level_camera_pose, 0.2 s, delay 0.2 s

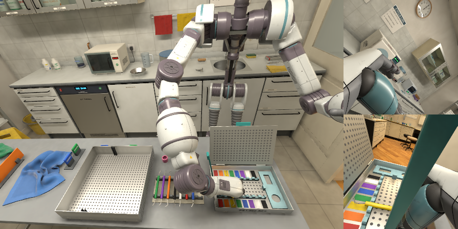R 187 675 353, 26 93 26, 95 -19 -25, 4, tips 22 40 153, 24 76 155, 9 55 82. L 429 293 293, -100 -1 -1, -1 12 99, 119, tips 21 14 152, 30 -130 154, 6 -130 154. Base. Camera 703, -5 60 80, 100 8 0
R547669338526593526595481475004t500500500i500500500m500500500 L607573323400499499499512599119t500500500i500500500m500500500 B500500500

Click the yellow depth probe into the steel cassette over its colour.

R547667338525593526595481476002t499503500i501497500m500499511
